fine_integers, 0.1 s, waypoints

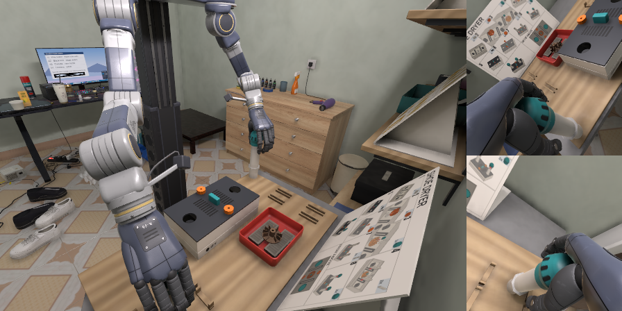R 641 -434 151, -1 0 -100, 100 -8 -1, 65, tips 15 6 125, 21 86 126, 4 85 126, -13 86 122, -28 88 109. L 409 90 152, 0 0 -100, -91 42 0, 63, tips 15 -8 125, 21 -86 125, 4 -86 125, -12 -87 121, -28 -88 109. Base. Camera 864 -536 529, -59 65 -48, 73 69 4
64110,-43432,15108,-23069,-21196,52,6493,1508,589,12495,2116,8627,12573,406,8537,12564,-1259,8647,12179,-2755,8796,10883,40904,8972,15162,16841,-26496,-11,6342,1509,-769,12470,2110,-8595,12549,372,-8627,12543,-1221,-8654,12131,-2754,-8767,10885,0,0,0

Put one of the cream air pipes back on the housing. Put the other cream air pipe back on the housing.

64120,-43455,15025,-23169,-21132,-13,6364,1493,598,12486,2123,8632,12575,400,8598,12560,-1262,8556,12175,-2759,8800,10877,40970,8941,15108,16844,-26506,34,4957,1554,-1508,12470,2111,-8077,12549,371,-8343,12541,-1227,-8670,12128,-2748,-8752,10888,-13,11,6
